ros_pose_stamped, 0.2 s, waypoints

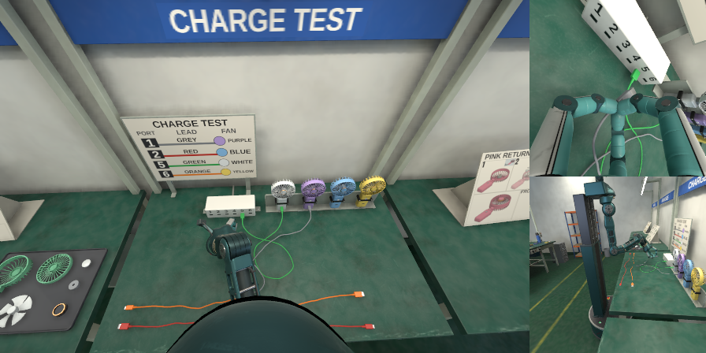R 481 89 67, 67 -15 -73, 13 -94 31, 0, tips 0 -9 138, 6 3 136, -9 5 138. Base. Head -3 48. Camera 109 -5 770, 67 -4 -74, -6 -100 0
pose: {position: {x: 0.4810, y: 0.0893, z: 0.0673}, orientation: {x: 0.923, y: 0.117, z: 0.345, w: 0.124}}
gripper: {position: 0.0004}
thumb: {thumb_x: 0.0000, thumb_y: -0.0085, thumb_z: 0.1376}
index: {index_x: 0.0058, index_y: 0.0033, index_z: 0.1358}
middle: {middle_x: -0.0089, middle_y: 0.0051, middle_z: 0.1377}
base: {forward: 0.0000, left: 0.0000, turn_left: 0.000}
head: {pan: -0.057, tilt: 0.835}

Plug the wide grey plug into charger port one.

pose: {position: {x: 0.5161, y: 0.1775, z: 0.0673}, orientation: {x: 0.892, y: 0.231, z: 0.377, w: 0.090}}
gripper: {position: 0.0016}
thumb: {thumb_x: 0.0000, thumb_y: 0.0060, thumb_z: 0.1261}
index: {index_x: -0.0102, index_y: -0.0057, index_z: 0.1208}
middle: {middle_x: 0.0086, middle_y: -0.0049, middle_z: 0.1212}
base: {forward: 0.0000, left: 0.0000, turn_left: 0.001}
